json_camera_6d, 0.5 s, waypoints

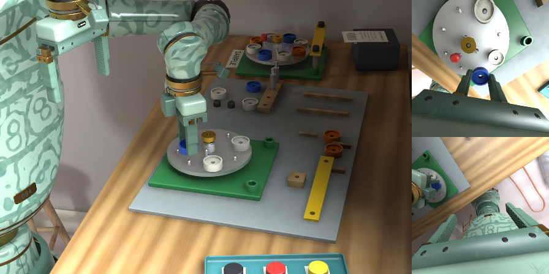R -215 -95 1163, 4 86 51, -57 44 -70, 110. L -35 13 1357, 4 86 52, 35 47 -81, 36. Base. Camera 794, -4 -86 -51
{"right": {"position": [-0.215, -0.095, 1.163], "rotation": [0.824, 0.262, -0.502, -0.565, 0.436, -0.700], "gripper": 0.110}, "left": {"position": [-0.035, 0.013, 1.357], "rotation": [0.935, -0.212, 0.282, 0.351, 0.471, -0.809], "gripper": 0.036}, "base": [0.000, 0.000, 0.000]}

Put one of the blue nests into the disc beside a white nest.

{"right": {"position": [-0.215, -0.095, 1.163], "rotation": [0.824, 0.262, -0.502, -0.566, 0.437, -0.700], "gripper": 0.110}, "left": {"position": [-0.035, 0.026, 1.366], "rotation": [0.935, -0.211, 0.285, 0.352, 0.466, -0.812], "gripper": 0.026}, "base": [0.000, 0.000, 0.000]}
